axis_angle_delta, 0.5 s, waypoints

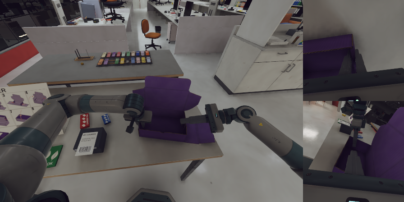R 484 -107 911, -2 94 -33, 97 10 24, 0. L 494 114 820, 27 0 -96, 0 100 0, 12. Base. Head 7 44. Camera 134 9 1383, 71 9 -70, 12 -99 0

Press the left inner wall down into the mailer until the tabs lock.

right position: -0.1 5.4 0.7; rotation: -0.29 -0.87 0.41 37.1
left position: 0.1 0.0 -0.1; rotation: 0.77 0.28 0.57 0.1; gripper: 0.9
base: 0.0 0.0 0.0
